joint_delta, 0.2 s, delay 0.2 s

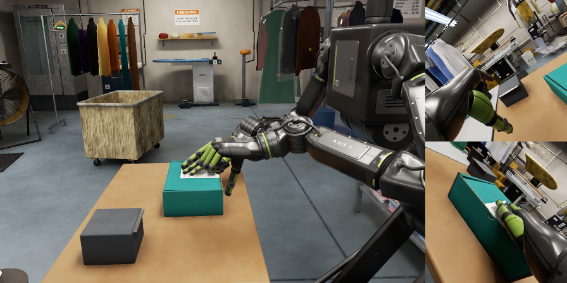R joints 16 27 -43 110 12 -48 23, 463 -45 27, 27 17 -95, 81 49 32, 31, tips 55 104 74, 27 144 96, 4 155 100, -18 145 96, -40 123 85. L joints 10 56 -33 132 -11 -59 68, 480 245 162, 58 1 -82, -82 -3 -58, 72, tips 15 12 123, 15 -106 124, 7 -44 74, -10 -40 66, -21 -40 59. Torso joints 434. Base. Camera 467 974 458, 0 -96 -28, -100 1 -2

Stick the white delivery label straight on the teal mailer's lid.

R506503502519508474500499t501500500i499500500m500498502r500501500l500500499 L502498499500501498498501t500500500i500500500m500500500r500500500l500500500 B500500500
